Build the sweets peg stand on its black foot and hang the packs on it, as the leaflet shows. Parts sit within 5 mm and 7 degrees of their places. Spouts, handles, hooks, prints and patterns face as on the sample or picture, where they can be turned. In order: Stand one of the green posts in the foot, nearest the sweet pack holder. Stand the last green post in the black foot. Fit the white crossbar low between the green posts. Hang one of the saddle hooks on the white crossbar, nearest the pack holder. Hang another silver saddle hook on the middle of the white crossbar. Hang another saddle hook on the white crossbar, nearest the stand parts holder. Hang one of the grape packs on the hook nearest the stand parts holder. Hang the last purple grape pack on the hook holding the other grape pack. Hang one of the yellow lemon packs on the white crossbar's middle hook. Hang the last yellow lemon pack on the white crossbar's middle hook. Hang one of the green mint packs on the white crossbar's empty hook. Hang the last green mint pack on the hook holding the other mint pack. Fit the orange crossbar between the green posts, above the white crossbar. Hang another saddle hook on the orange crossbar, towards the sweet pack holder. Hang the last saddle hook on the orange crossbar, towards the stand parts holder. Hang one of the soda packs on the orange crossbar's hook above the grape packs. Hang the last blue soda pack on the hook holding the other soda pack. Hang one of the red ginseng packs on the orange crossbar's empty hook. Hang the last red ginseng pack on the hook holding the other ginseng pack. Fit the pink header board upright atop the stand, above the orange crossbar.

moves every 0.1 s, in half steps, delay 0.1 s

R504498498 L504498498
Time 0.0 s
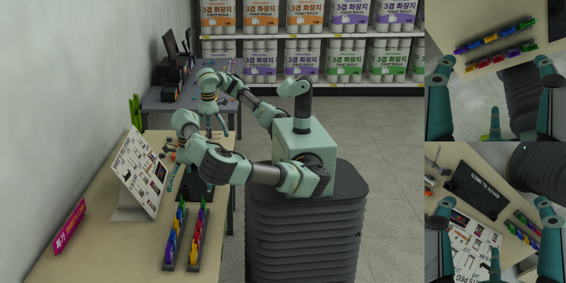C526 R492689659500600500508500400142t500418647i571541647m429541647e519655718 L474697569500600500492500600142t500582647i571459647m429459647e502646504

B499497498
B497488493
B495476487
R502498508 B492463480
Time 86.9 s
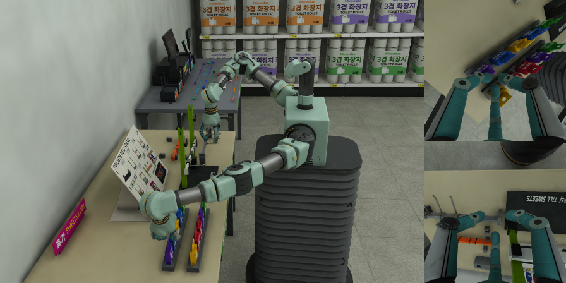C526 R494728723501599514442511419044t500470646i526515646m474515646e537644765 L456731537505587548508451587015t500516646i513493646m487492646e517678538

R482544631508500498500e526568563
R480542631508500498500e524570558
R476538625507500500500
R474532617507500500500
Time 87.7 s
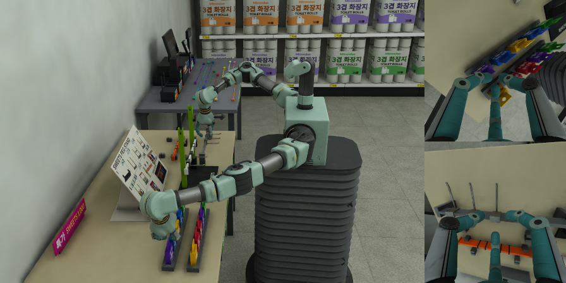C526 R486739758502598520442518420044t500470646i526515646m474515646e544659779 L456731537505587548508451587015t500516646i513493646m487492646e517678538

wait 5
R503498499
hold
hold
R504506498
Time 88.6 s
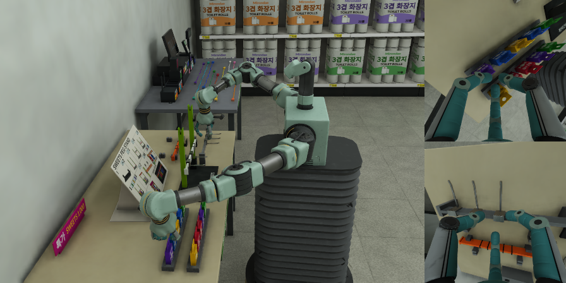C526 R486739759502598521442518420044t500470646i526515646m474515646e544659779 L456731536505587548508451587015t500516646i513493646m487492646e517678538

R505518496
R505532496
R504538498
R505538499
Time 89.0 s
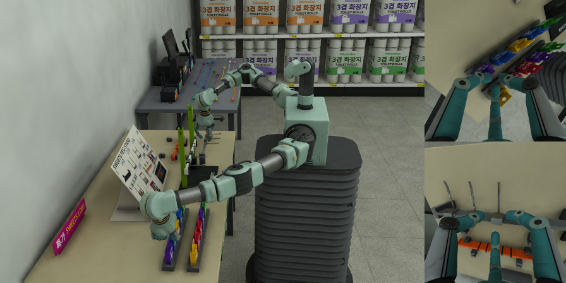C526 R486742758502598521442518420044t500470646i526515646m474515646e543661779 L456731536505587548508451587015t500516646i513493646m487492646e517678538

R504530500
R504518500
R502508501
hold
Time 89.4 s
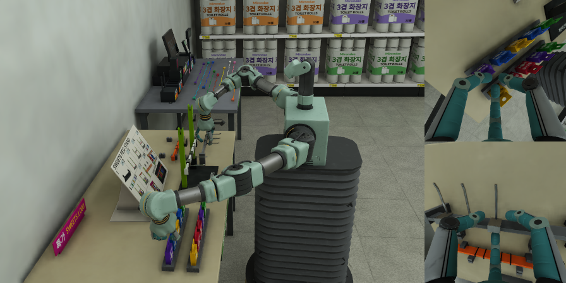C526 R486748758502598521442518420044t500470646i526515646m474515646e542664779 L456731537505587548508451587015t500516646i513493646m487492646e517678538

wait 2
Rt500504500i496498500m503498500
R503498502t500505500m504498500
Ri496498500m504498500
Rt500505500i496498500m504498500
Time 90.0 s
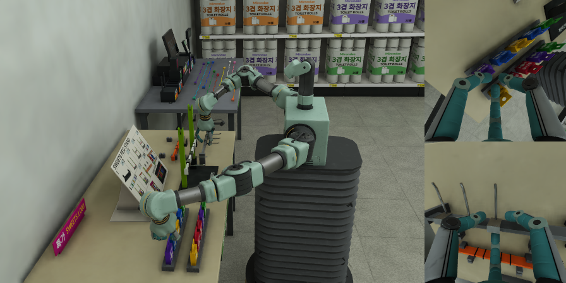C526 R486748758502598521442518420039t500473646i524513647m476514646e542664779 L456731536505587548508451587015t500516646i513493646m487492646e517678538

Rt500505500i496498500m504498500
Rt500505500i496498500m504498500
Rt500505500i496498500m504498500
Rt500505500i496498500m500499500
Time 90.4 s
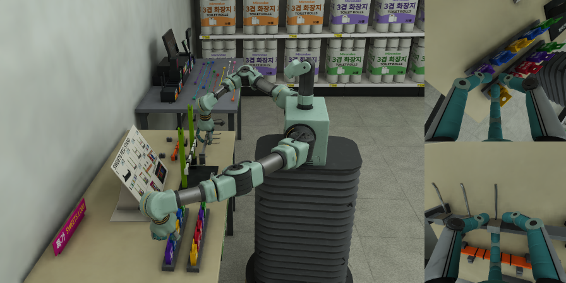C526 R486748758502598521442518420029t500479646i519511647m480512647e542664779 L456731536505587548508451587015t500516646i513493646m487492646e517678538

Rt500505500i496498500m499500500
Rt500505500i496497500
Rt500505500i496497500
Rt500505500i496497500
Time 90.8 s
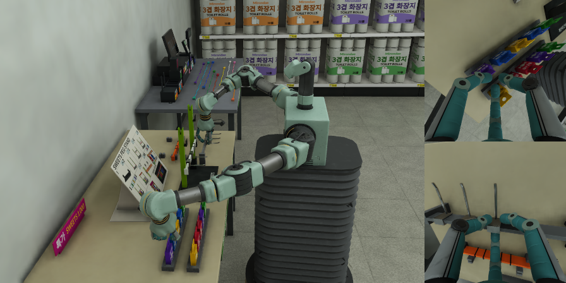C526 R486748758502598521442518420021t500486647i515508647m479512647e542664779 L456731537505587548508451587015t500516646i513493646m487492646e517678538

Rt500505500i495498500
Rt500505500i495498500
Rt500499500i495498500
Ri495497500
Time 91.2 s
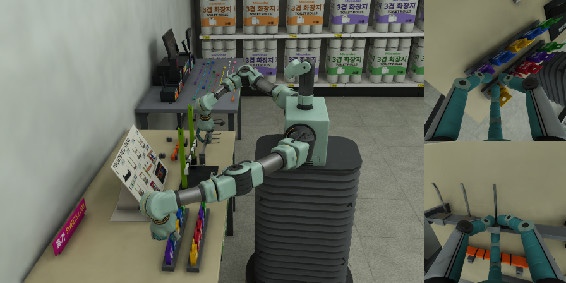C526 R486748758502598521442518420014t500491647i510506647m479512647e542664779 L456731536505587548508451587015t500516646i513493646m487492646e517678538

Rt500498500i495497500
Rt500507497i493496495m508496497
Rt500516492i483491487m519489490
hold
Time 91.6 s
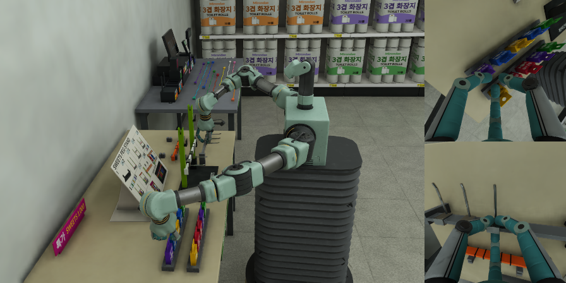C526 R486748758502598521442518420012t500490647i506503647m479512647e542664779 L456731536505587548508451587015t500516646i513493646m487492646e517678538

R502496501t500515491i482490486m521488489
R502488501t500518489i479488483m524486486
R502474501t500519488i477487481m525486485
R502456501
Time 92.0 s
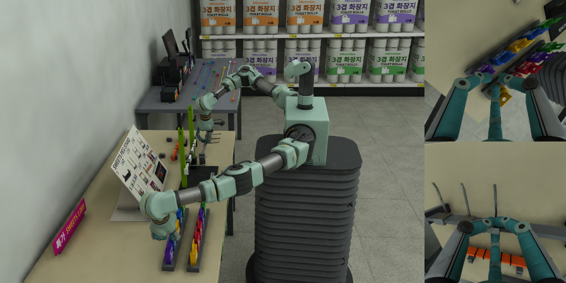C526 R486747758502598520442518420007t500493645i505502645m481511646e542663779 L456731537505587548508451587015t500516646i513493646m487492646e517678538

R504442498
R509442480
R515448458m525485485
R523452428
